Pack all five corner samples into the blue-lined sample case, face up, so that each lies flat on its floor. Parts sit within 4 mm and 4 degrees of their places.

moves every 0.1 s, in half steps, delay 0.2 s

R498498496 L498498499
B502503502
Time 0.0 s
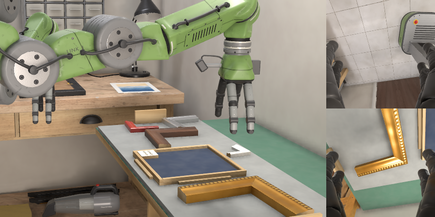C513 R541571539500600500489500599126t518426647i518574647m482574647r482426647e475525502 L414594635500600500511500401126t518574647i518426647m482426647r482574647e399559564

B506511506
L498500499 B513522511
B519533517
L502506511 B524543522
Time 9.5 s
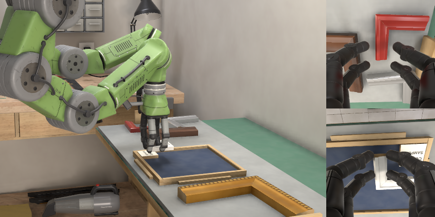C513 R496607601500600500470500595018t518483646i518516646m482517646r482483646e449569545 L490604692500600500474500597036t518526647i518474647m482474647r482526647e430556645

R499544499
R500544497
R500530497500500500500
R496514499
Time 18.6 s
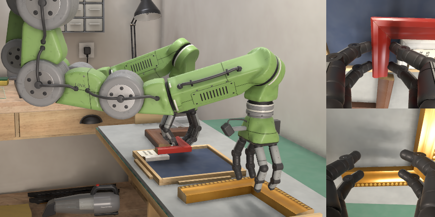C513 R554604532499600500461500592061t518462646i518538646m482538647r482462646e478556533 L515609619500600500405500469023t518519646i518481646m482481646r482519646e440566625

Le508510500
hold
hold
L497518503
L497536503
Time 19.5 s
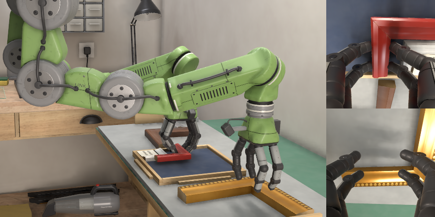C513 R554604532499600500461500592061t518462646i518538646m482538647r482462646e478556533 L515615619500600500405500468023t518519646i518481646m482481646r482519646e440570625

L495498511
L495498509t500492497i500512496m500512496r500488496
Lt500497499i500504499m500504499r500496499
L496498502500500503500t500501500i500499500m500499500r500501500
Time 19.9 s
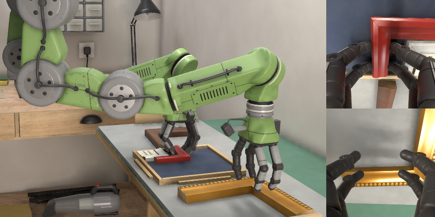C513 R554604532499600500461500592061t518462646i518538646m482538647r482462646e478556533 L514616620500600500405500469023t518519646i518481646m482481646r482519646e439571625

L499496501495500514500t500501500i500499500m500499500r500501500
L501492501491500527500t500502500i500498500m500498500r500502500
L503490503488500533500
L501492501488500533500
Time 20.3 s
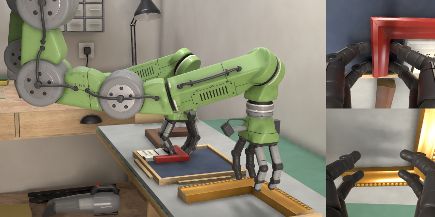C513 R554604532499600500461500592061t518462646i518538646m482538647r482462646e478556533 L514616620496600499405496469026t518521646i518479646m482479646r482521646e441569626

L490494499491500524500t500501500i500499500m500499500r500501500
L476494496495500514500t500501500i500499500m500499500r500502500
L464496494
L464496494r500501500
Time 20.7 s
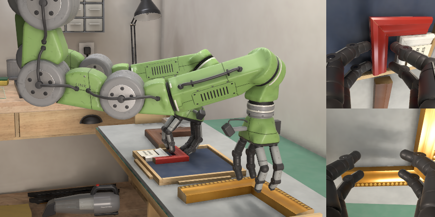C513 R554604532499600500461500592061t518462646i518538646m482538647r482462646e478556533 L513614620473596491409471470029t518523646i518477646m482477646r482522646e452560627

L470498494
L482500496
L490500499
Le501472499
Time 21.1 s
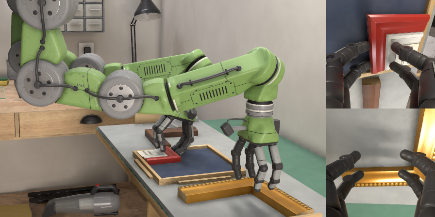C513 R553604532499600500461500592061t518462646i518538646m482538647r482462646e478556533 L507613619472596490409471470032t518523646i518475647m482475647r482524646e447560627

Li500503500e504472501
Li500504500m500503500e506472500
hold
Li500505499m500504499
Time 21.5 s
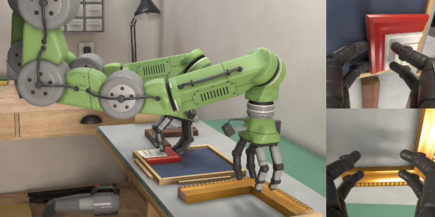C513 R554604532499600500461500592061t518462646i518538646m482538647r482462646e478556533 L506613619472596490409470470033t518523646i518474647m482474647r482524646e446560627

L497502500t500504500i500502499m500501499r500503500
L500500500t500505500i500501499m500500499r500504500
L503490503500500500500
L502464507503500491500m500499500
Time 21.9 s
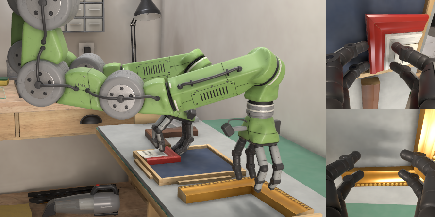C513 R554604532499600500461500592061t518462646i518538646m482538647r482462646e478556533 L507614619472595490409470470035t518525646i518474647m482474646r482525646e447560627

L500442520507500481500i500499500m500498500r500502500
L500452558507498481500i500498500r500501500
L502476599505496486500t500501500i500497500m500498500r500501500
L504494623504496490500
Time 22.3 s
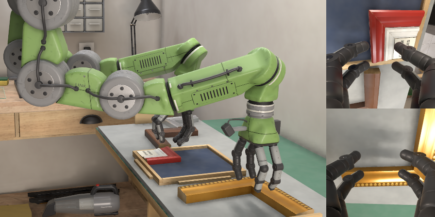C513 R554604532499600500461500592061t518462646i518538646m482538647r482462646e478556533 L508606622480598493407479469038t518528646i518474646m482473646r482528646e444557627

L507502626504496493500i500498500m500498500r500501500
L507504626503496494500
L506502624504496493500t500501500i500499500r500501500
L506500624505496491500r500501500
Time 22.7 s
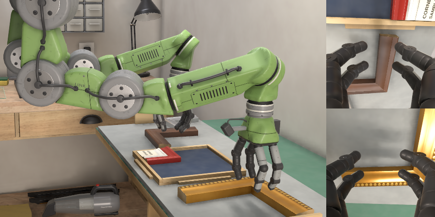C513 R554604532499600500461500592061t518462646i518538646m482538647r482462646e478556533 L509605647487599495407486466042t518529646i518471646m482471646r482529646e443558634

L506500624505498491500t500501500i500499500m500499500r500501500
L506500624504498493500r500501500
L506502624504496493500t500501500i500499500m500499500r500501500
L507502626505496491500i500499500r500501500
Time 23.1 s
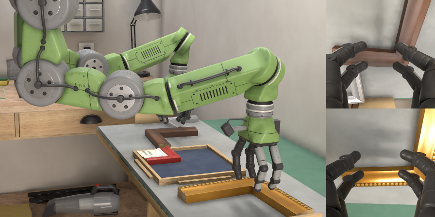C513 R554604532500600500461500592061t518462646i518538646m482538647r482462646e478556533 L511605673492600496407492464043t518530646i518470646m482470646r482530646e446559643

L507502623505496491500t500501500i500499500m500499500r500501500
L504500606505496491500r500501500
L503498583504498493500
L501498545
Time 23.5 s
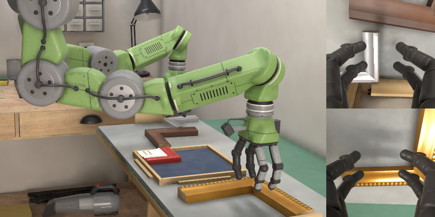C513 R554604532499600500461500592061t518462646i518538646m482538647r482462646e478556533 L513606699497600498408497460045t518531646i518469646m482469646r482530646e451558656

L500498514503500497500
L499498499
hold
L497504497
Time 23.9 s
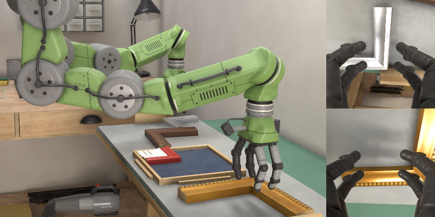C513 R554604532499600500461500592061t518462646i518538646m482538647r482462646e478556533 L513606708500600500408500460045t518531646i518469646m482469646r482531646e453556662

L497530497500498500500
L496556496t500498500i500502500m500502500r500497500
L496556496t500496500i500504500m500504500r500495500
L496542496t500496500i500504500
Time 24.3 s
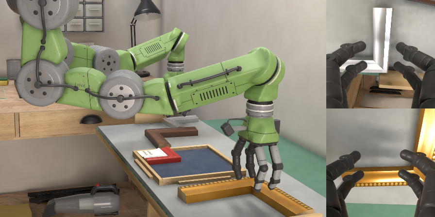C513 R554604532499600500461500592061t518462646i518538646m482538647r482462646e478556533 L513610708500600500409499459045t518531646i518469646m482469646r482531646e452558662

L497520497i500504500m500504500r500496500
L497506497t500493499i500511498m500510498r500490498
Lt500499500i500502500m500502500r500497500
Lt500494499i500508498m500508498r500492498
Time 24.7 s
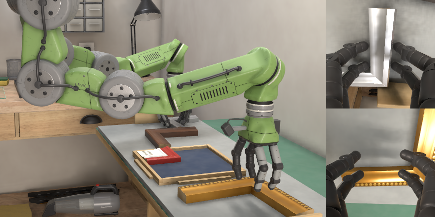C513 R554604532499600500461500592061t518462646i518538646m482538647r482462646e478556533 L513618707500600500409500459037t518527646i518474646m482474646r482526646e451562661

Lt500490497i500514496m500514496r500485495
Lt500487496i500518494m500518494r500481493
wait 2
L499468499
L498442496500504500500
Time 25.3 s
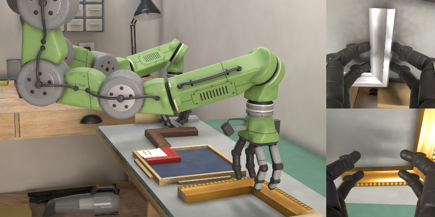C513 R554604532499600500461500592061t518462646i518538646m482538647r482462646e478556533 L513618707500600500409500459029t518523646i518478646m482477645r482522646e451562661

L502434472500526500500
L504446446500552500500
L508466425500572500500
L509486415500584500500
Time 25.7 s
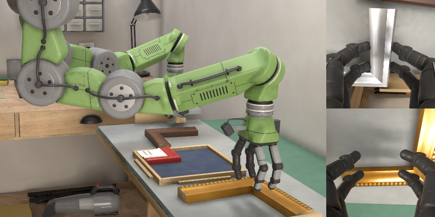C513 R554604532499600500461500592061t518462646i518538646m482538647r482462646e478556533 L513608704500600500404500471029t518523646i518478646m482477645r482522646e451559660

L509498412499588501500
Re503502500 L511498413499586501500e492492459
L509498415499586501500
L508498414500586500500
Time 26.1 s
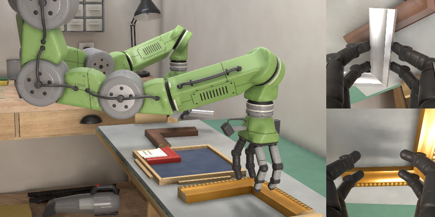C513 R554604532499600500461500592061t518462646i518538646m482538647r482462646e478556533 L515605686500600500405500531029t518523646i518478646m482477645r482522646e449559651

L508500414499586499500
L508498414497586500500
L508500414499586501500
L509500415500586500500
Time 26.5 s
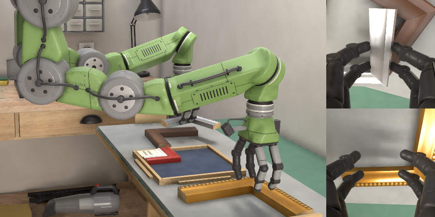C513 R554604532499600500461500592061t518462646i518538646m482538647r482462646e478557533 L518605668500600500442500581029t518523646i518478646m482477645r482522646e446558643

L509500415500586500500
L509498415497586500500
L509498415497586500500
L508498416499586499500
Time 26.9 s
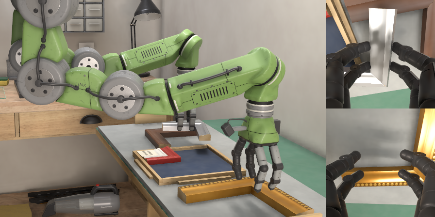C513 R554604532499600500461500592061t518462646i518538646m482538647r482462646e478557533 L520605650500600501502499600029t518523646i518478646m482477645r482522646e445556636

L508498416500584500500
L506498415500584500500
L509496415499586499500
L508500419497582500500
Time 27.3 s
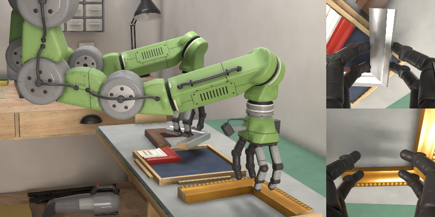C513 R554604532499600500461500592061t518462646i518538646m482538647r482462646e478557533 L522605632500600501560500580029t518523646i518478646m482477645r482522646e446554629

L505512436497564500500
L503522459499542499500
L500516480499522499500
hold
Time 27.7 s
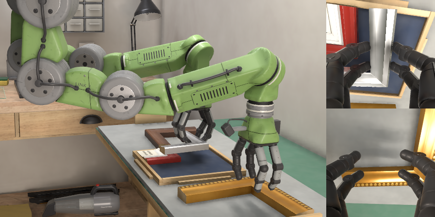C513 R554604532499600500461500592061t518462646i518538646m482538647r482462646e478557533 L524607616499600500593500538029t518523646i518478646m482477645r482522646e448553624

L496500502
hold
hold
hold
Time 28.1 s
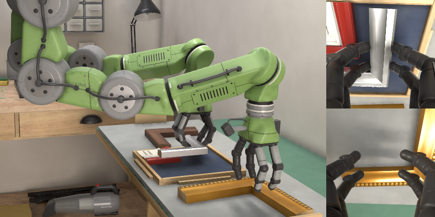C513 R554604532499600500461500592061t518462646i518538646m482538647r482462646e478557533 L525608615500600500595500532029t518523646i518478646m482477645r482522646e448553623

L499518501
L497536503
L497536503
L497524503
L494512506
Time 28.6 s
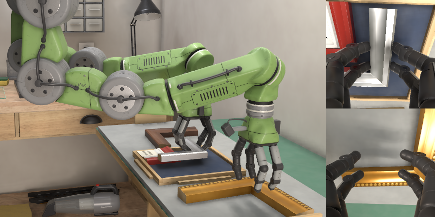C513 R554604532499600500461500592061t518462646i518538646m482538647r482462646e478557533 L524612615500600500595500532029t518523646i518478646m482477645r482522646e448555623

L495502509
L495498509
L495498509t500492497i500513496m500513496r500487496
Lt500497499i500505499m500505499r500496499
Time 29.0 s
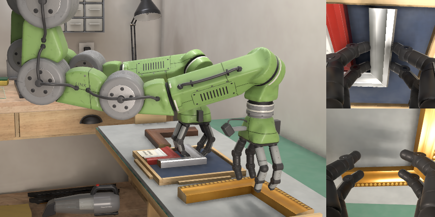C513 R554604532499600500461500592061t518462646i518538646m482538647r482462646e478557533 L524616616500600500595500532029t518523646i518478646m482477645r482522646e447557624

L497496503500500503500t500501500i500499500m500499500r500501500
L499492504495500517500t500501500i500499500m500499500r500501500
L499490504489500531500t500501500i500499500m500499500
L496488502488500536500
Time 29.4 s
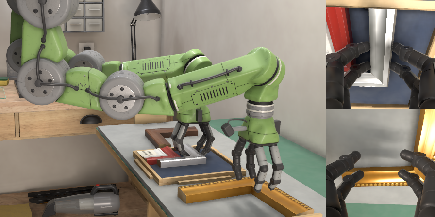C513 R554604532499600500461500592061t518462646i518538646m482538647r482462646e478557533 L524616616499600500595501533031t518524646i518477646m482477646r482523646e447557624

L489490497489500529500
L476492494493500516500
L464496491497500506500
L464496491
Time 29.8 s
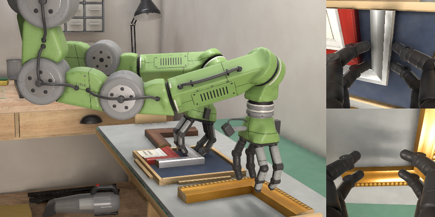C513 R554604532499600500461500592061t518462646i518538646m482538647r482462646e478557533 L523614616477597492592524532033t518525646i518476646m482476646r482524646e459549625

L470498494
hold
hold
L494502500t500496499r500495499
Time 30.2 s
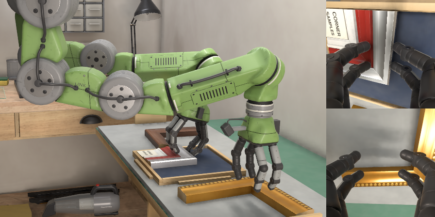C513 R553604532500600500461500592061t518462646i518538646m482538647r482462646e478557533 L517613614475597491591526531035t518527646i518476646m482476646r482527646e455549625

Lt500495499r500495499
Lt500499499i500497500m500497500r500498499
L496498502t500501499i500495500m500495500r500501499
L502492504500500500500t500502500i500494501r500501500
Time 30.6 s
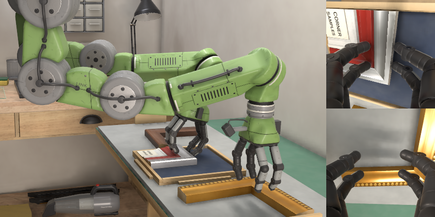C513 R554604532499600500461500592061t518462646i518538646m482538647r482462646e478557533 L517613614475596491591526531035t518527646i518476646m482476646r482527646e455549625

L500468508503502491500i500496500m500496500r500501500
L493446519505506483500t500504501i500496500m500496501r500504501
L477454553504522482500t500505501i500495500m500495501r500505501
L465478591501540484500t500503500i500497500m500497500e448510525
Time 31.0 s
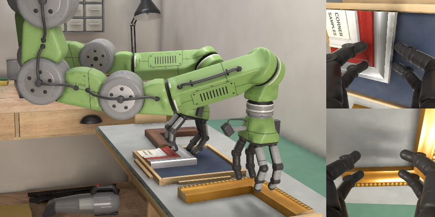C513 R554604532499600500461500592061t518462646i518538646m482538647r482462646e478557533 L517610615477597492592524531042t518529646i518471647m482471646r482529646e454548625

Re503502500 L460494611500548489500t500506500i500494500m500494500r500506500e451528531
L460500617498550490500t500502500i500498500m500498500r500503500
L460502617500550492500t500507500i500493500m500493500r500507500
L459504616501550490500t500502500i500497500m500497500r500503500
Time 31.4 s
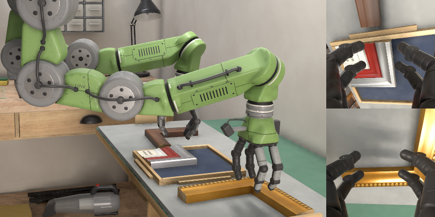C513 R553604532499600500461500592061t518462646i518538646m482538647r482462646e478557533 L511604631488599497599512508051t518534646i518466646m482466646r482534647e442550629

L459502616501550490500t500507500i500492500m500492500r500507500
L459502613501548490500t500502500i500497500m500497500r500502500
L464502599500542492500t500507500i500493500m500493500r500507500
L471502577500532494500
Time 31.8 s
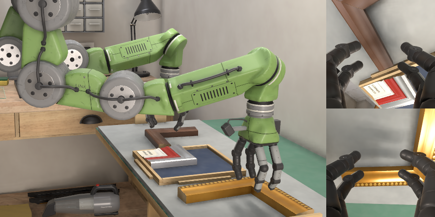C513 R554604532499600500461500592061t518462646i518538646m482538647r482462646e478557533 L504605655495600499596504473062t518539647i518461646m482461647r482539647e433551635

L484502543503518497500t500504500
hold
L497498500
L499498499500500500500
